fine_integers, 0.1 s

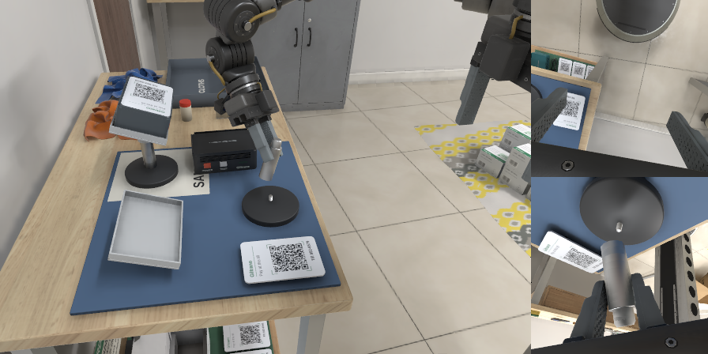R 508 -355 130, -30 58 -76, -65 -71 -28, 27. L 313 -54 323, 0 0 -100, 0 100 0, 110. Base. Camera 641 269 546, -15 -79 -60, -98 18 2
50818,-35529,12995,-24355,8074,6809,2695,31257,-5400,32294,3,-31416,-17,11000,0,0,0

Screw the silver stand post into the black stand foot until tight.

51175,-34172,12823,-23692,10872,9053,2110,31248,-5366,32293,4,-31412,-3,11000,-4,0,-3
